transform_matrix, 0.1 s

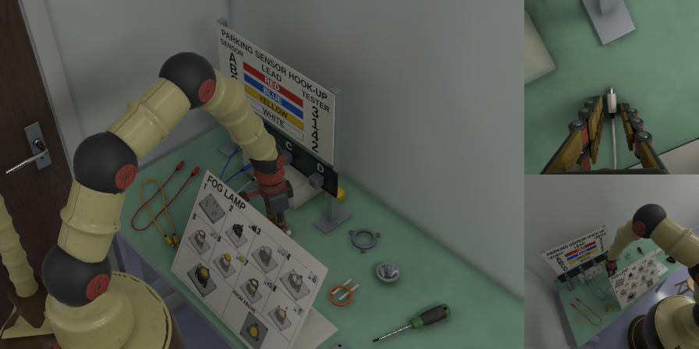R 609 90 22, 10 -3 -99, -38 -93 0, 26. Camera -228 -933 1496, 44 57 -69, 77 -64 -4
matrix: 0.922 -0.376 0.095 0.609 -0.375 -0.926 -0.034 0.090 0.101 -0.005 -0.995 0.022; gripper: 0.026

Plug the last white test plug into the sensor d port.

matrix: 0.922 -0.376 0.095 0.609 -0.374 -0.926 -0.038 0.089 0.102 0.000 -0.995 0.019; gripper: 0.000
